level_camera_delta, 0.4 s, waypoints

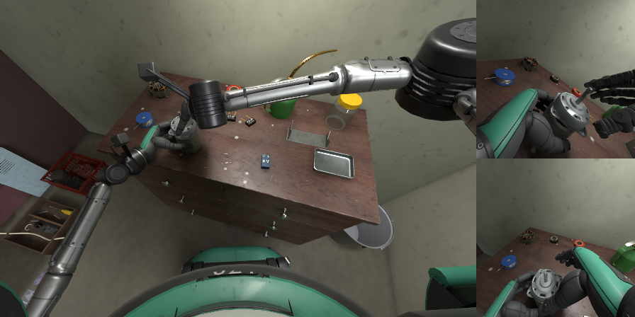R -137 357 352, -52 84 13, 21 -1 98, 96, tips 15 -8 124, 21 102 126, 4 103 125, -13 102 122, -27 100 105. L -165 445 357, 85 37 36, 39 0 -92, 74, tips 15 -2 125, 21 -91 125, 4 -91 125, -12 -90 121, -28 -87 109. Camera 498, 1 85 52, 100 -1 0

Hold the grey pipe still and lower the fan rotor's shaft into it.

R545452494500500500499t501500500i500500500m500500500r500500500l500501499 L478489491500500500522t500511500i500489500m500489500r500487500l500486495
